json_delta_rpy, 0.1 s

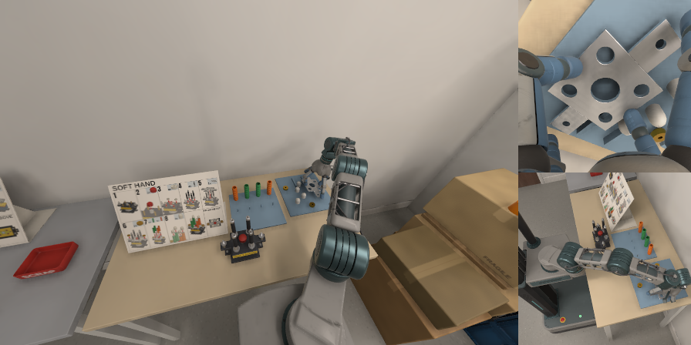R 661 -281 36, -1 19 -98, -4 98 19, 72, tips 0 -44 156, 103 0 153, 0 47 157, -106 0 152. Base. Camera 23 148 747, 73 -13 -67, -17 -99 0

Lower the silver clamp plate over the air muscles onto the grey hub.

{"arm": {"position": {"x": -1.9, "y": 1.1, "z": 6.3}, "grip": 0.36}}
